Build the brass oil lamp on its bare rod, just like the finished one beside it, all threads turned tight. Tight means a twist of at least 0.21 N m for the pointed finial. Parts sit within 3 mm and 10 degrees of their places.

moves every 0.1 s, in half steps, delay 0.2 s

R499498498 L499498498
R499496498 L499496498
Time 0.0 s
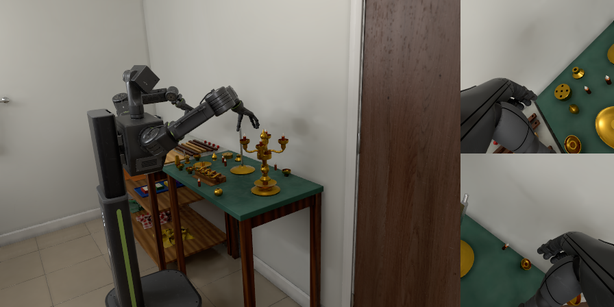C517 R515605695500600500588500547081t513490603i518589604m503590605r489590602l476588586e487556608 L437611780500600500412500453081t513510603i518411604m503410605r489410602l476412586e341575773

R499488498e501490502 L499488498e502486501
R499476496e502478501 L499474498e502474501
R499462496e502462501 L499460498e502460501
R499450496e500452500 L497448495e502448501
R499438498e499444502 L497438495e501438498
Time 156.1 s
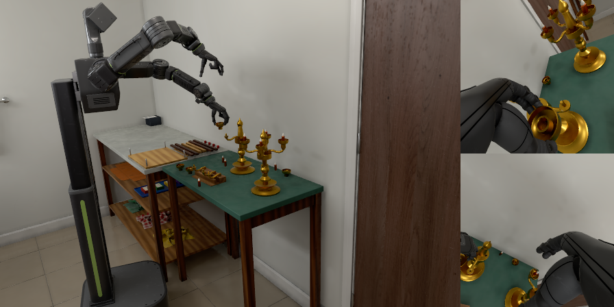C517 R476537698500600500595500530081t513489603i520589604m505590605r492534556l482533550e432489617 L483604730501600495405502531042t513488604i520433605m505434605r492464548l482465543e401532776

hold
L502508494
hold
hold
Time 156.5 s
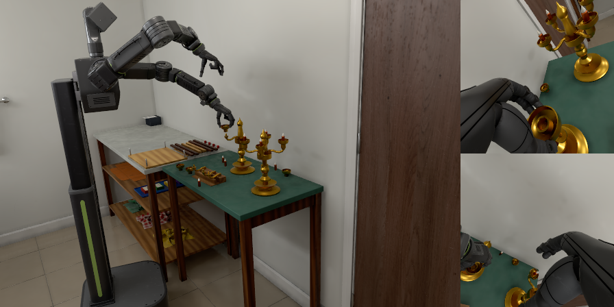C517 R476537697500600500595500530081t513489603i520589604m505590605r492534556l482533550e432488617 L488606721501600495405502530042t513488604i520433605m505434605r492464548l482465543e405534766

hold
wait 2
L493498502
hold
hold
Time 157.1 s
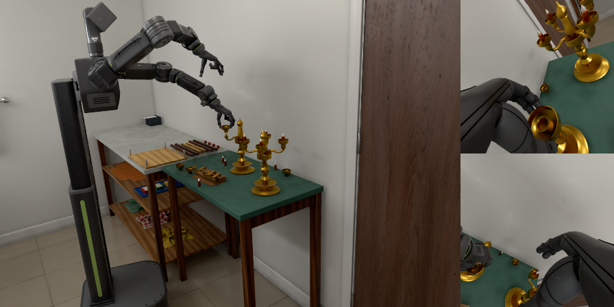C517 R476537697500600500595500530081t513489603i520589604m505590605r492534556l482533550e432488617 L489607721502600495405503530042t513488604i520433605m505434605r492464548l482465543e406535766

hold
L496498501
hold
hold
L496504501501500498500
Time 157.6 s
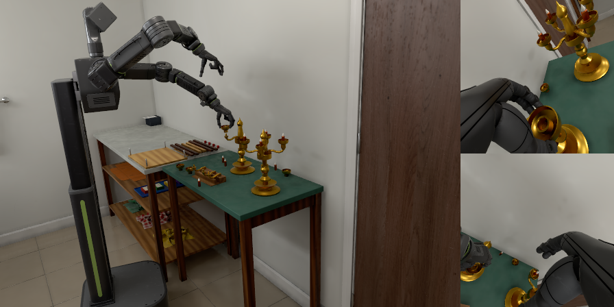C517 R476537698500600500595500530081t513489603i520589604m505590605r492534556l482533550e432488617 L488607721502600495405503530042t513488604i520433605m505434605r492464548l482465543e405535766

L494510500501500496500
L494514500
L496516501
L496516501
L498518499
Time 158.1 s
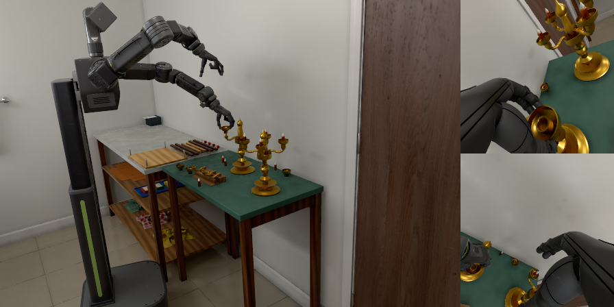C517 R476537698500600500595500530081t513489603i520589604m505590605r492534556l482533550e432488617 L488609722503600496405504530042t513488604i520433605m505434605r492464548l482465543e405536767

L498516499
L498512499
L498506501
hold
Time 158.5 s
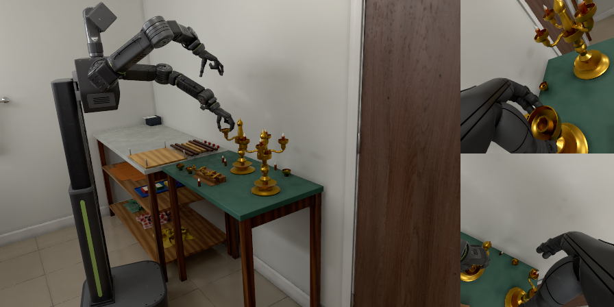C517 R476537698500600500595500530081t513489603i520589604m505590605r492534556l482533550e432488617 L488612722503600496405504530042t513488604i520433605m505434605r492464548l482465543e405538766

hold
hold
hold
Lt500492499i500504500m500504499
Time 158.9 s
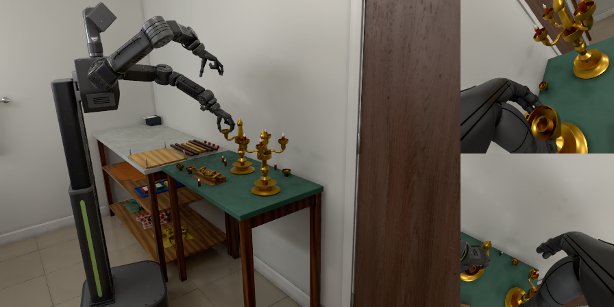C517 R476537697500600500595500530081t513489603i520589604m505590605r492534556l482533550e432488617 L488612722503600496405504530042t513488604i520433605m505434605r492464548l482465543e405539765

L496498501t499500500i500500501m500500501
L496492501t500501500i500499500m500499500
L496486501t500501500i500498500m500498500
L496472501t500502500i500498499m500498499
L496458501t500502500i500497500m500497500
L494450500t500505500i500496500m500495500r500500501l500501502
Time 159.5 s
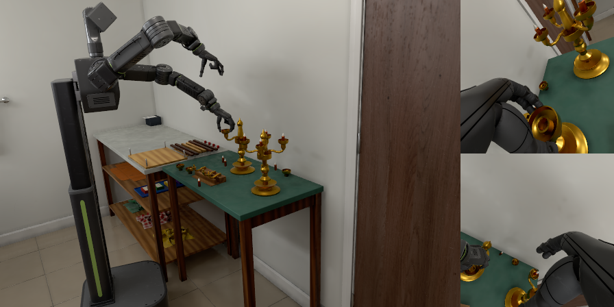C517 R476537698500600500595500530081t513489603i520589604m505590605r492534556l482533550e432488617 L488612722503600496405504530046t512490604i520432605m505432606r492464548l482465543e405538766

L494452500t500503500r500500503l501502503e497472510
L494464500r500501503l500502505e498476506
L496482501r500503504l500500503
Lr500502503l500500503
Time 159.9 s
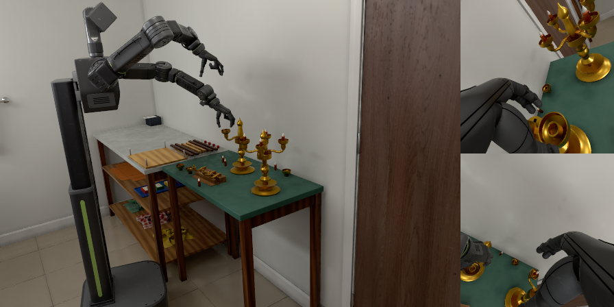C517 R476537698500600500595500530081t513489603i520589604m505590605r492534556l482533550e432488617 L488605722503600496405504530054t512494604i520428605m505428605r492464549l482466545e405534768

Lr500501503
hold
Lr500500502l500500501
R496500501502500501500
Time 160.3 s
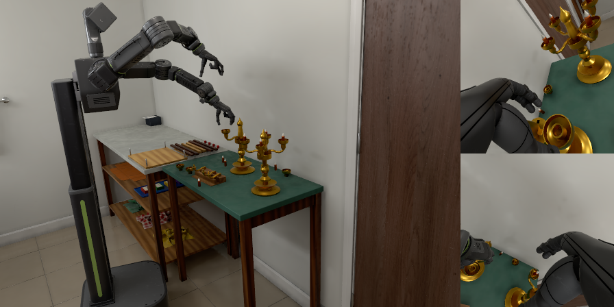C517 R476537698500600500595500530081t513489603i520589604m505590605r492534556l482533550e432488617 L488603722503600496405504530055t512494604i520427605m505427605r492467554l482467549e405532768

R490502506511504507500
R480508513524510519500
R465512524544518537500e508522479
R449510534563528557500e507530467
R438496543583542576500e506540454 L496498499
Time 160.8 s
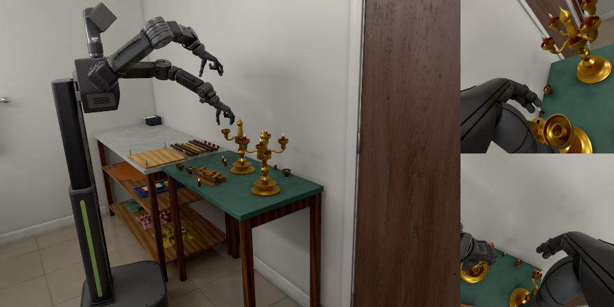C517 R475537699496600505596502528081t513489603i520589604m505590605r492534556l482533550e432489616 L488603722503600496405504530055t512494604i520427605m505427605r492467555l482467550e405532768

R435474547600556598500e505552443
R443444542612572620500e502562432
R464410527623584643500e496572422
R498382499627594665500e488578414
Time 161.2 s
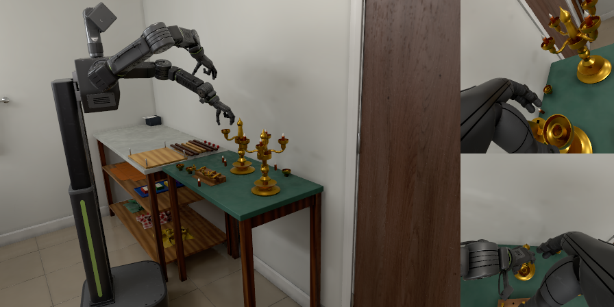C517 R465537707466581548594531515081t513489603i520589604m505590605r492534556l482533550e433495609 L488603722503600496405504530055t512494604i520427605m505427605r492467555l482467550e405532768

R540368461631600687500e477582409
R583372415634602707500
R620396365637600720500
R643438319643594728500
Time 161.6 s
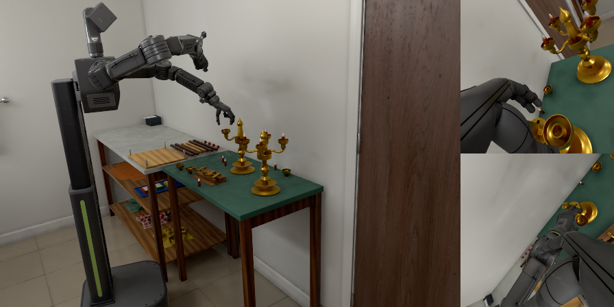C517 R463518710472492596545587520081t513489603i520589604m505590605r492534556l482533550e431506595 L488603722503600496405504530055t512494604i520427605m505427605r492467555l482467550e405532768

R644492282648590727500
R627548261653588722500
R594600254655588708500
R553640260651594692500
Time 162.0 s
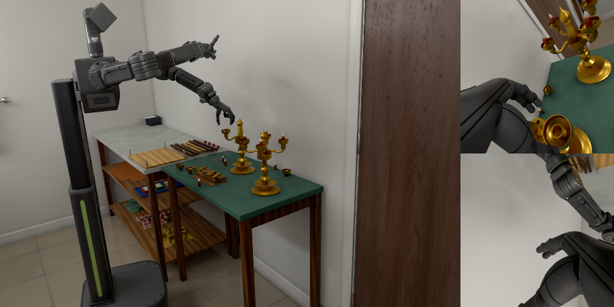C517 R488503684570453553470549582081t513489603i520589604m505590605r492534556l482533550e422518579 L488603722503600496405504530055t512494604i520427605m505427605r492467555l482467550e405532768

R509672270639602675500
R465690285621608657500
R426692308596610640500
R398676335574604624500
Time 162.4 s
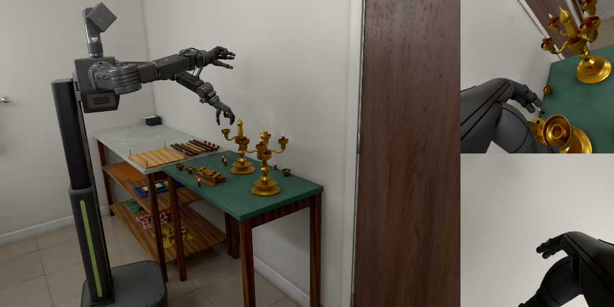C517 R501526642592540499522454586081t513489603i520589604m505590605r492534556l482533550e407526567 L488603722503600496405504530055t512494604i520427605m505427605r492467555l482467550e405532768

R382648368554594606500
R382616399538580589500
R397584428525562569500
R422554452515544550500
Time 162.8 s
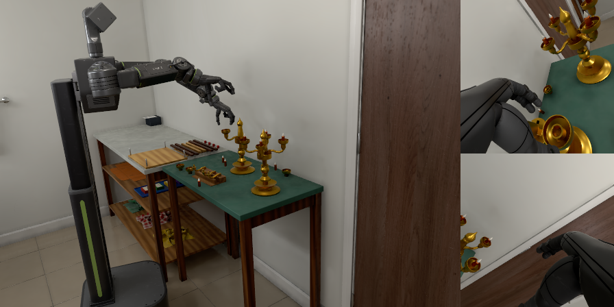C517 R487557612535593494590468528081t513489603i520589604m505590605r492534556l482533550e392527560 L488603722503600496405504530055t512494604i520427605m505427605r492467555l482467550e405532768

R449530474509526529500
hold
R488504497500504506500
hold
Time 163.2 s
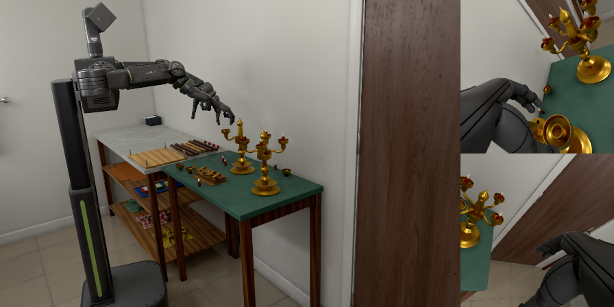C517 R472569603503600500600497497081t513489603i520589604m505590605r492534556l482533550e385526558 L488603722503600496405504530055t512494604i520427605m505427605r492467555l482467550e405532768

hold
hold
hold
hold
